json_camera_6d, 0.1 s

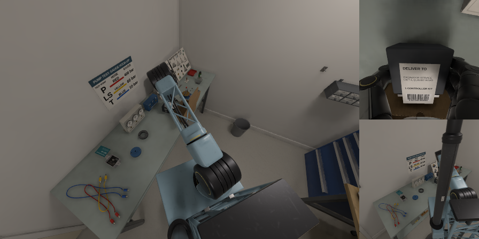R -112 -145 1280, -1 59 80, 39 -74 55, 114, tips 0 -70 176, 30 67 178, 0 67 178, -30 68 178. Base. Camera 986, 0 -60 -80
{"arm": {"position": [-0.112, -0.145, 1.280], "rotation": [-0.922, -0.315, 0.224, 0.386, -0.741, 0.549], "gripper": 0.114, "thumb": [0.000, -0.070, 0.176], "index": [0.030, 0.067, 0.178], "middle": [0.000, 0.067, 0.178], "ring": [-0.030, 0.068, 0.178]}, "base": [0.000, 0.000, 0.000]}

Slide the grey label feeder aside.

{"arm": {"position": [-0.112, -0.146, 1.277], "rotation": [-0.922, -0.315, 0.225, 0.387, -0.740, 0.550], "gripper": 0.099, "thumb": [0.000, -0.039, 0.176], "index": [0.030, 0.048, 0.178], "middle": [0.000, 0.047, 0.178], "ring": [-0.030, 0.048, 0.179]}, "base": [0.000, 0.000, 0.000]}
